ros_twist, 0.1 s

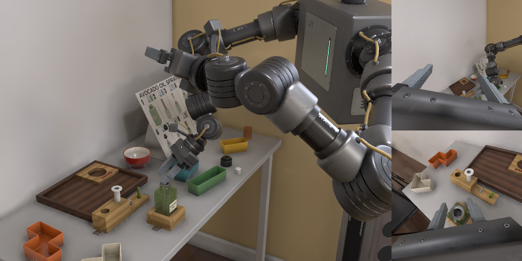R 552 -95 913, 72 12 -68, 17 -99 0, 46. L 538 248 1374, 35 -93 -7, -86 -29 -41, 110. Camera 624 1218 1646, -12 -91 -40, -99 13 1

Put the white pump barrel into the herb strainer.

right_twist: {linear: {x: 0.182, y: -0.054, z: -0.027}, angular: {x: 0.00, y: 0.00, z: 0.00}}
right_gripper: {position: 0.049}
left_twist: {linear: {x: 0.000, y: 0.000, z: 0.000}, angular: {x: 0.00, y: 0.00, z: 0.00}}
left_gripper: {position: 0.110}
